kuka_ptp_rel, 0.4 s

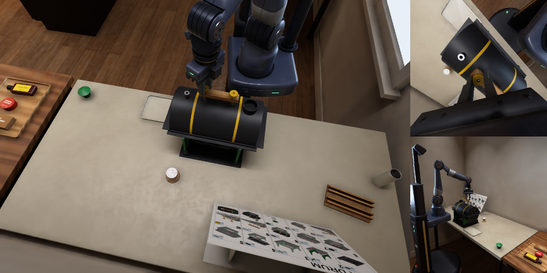R joints 37 10 101 0 69 92, 329 -203 1066, 0 0 -100, -78 63 0, 23. Torso joints 521. Base. Camera 799 -197 1630, -47 0 -88, -3 100 1

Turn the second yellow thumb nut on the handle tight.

PTP_REL {A1 -0.02, A2 0.00, A3 0.00, A4 0.01, A5 -0.01, A6 0.06}
GRIP(12.1)
